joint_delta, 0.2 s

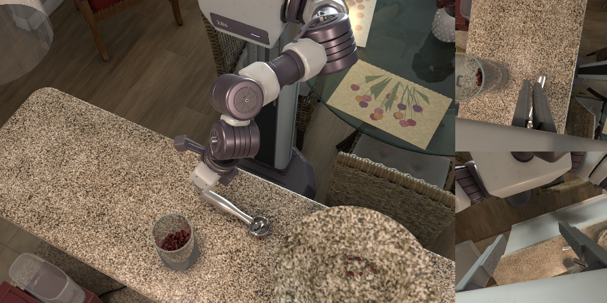R joints 162 22 -113 91 77 108 -38, 242 -55 368, -7 18 -98, 5 98 18, 104. L joints 126 22 -124 62 -67 51 -139, 632 166 112, 9 -37 -92, -99 8 -13, 7. Torso joints 926. Camera 1022 496 1058, -44 -28 -85, -47 88 -5

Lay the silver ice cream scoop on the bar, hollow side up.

L513457443500472504479540
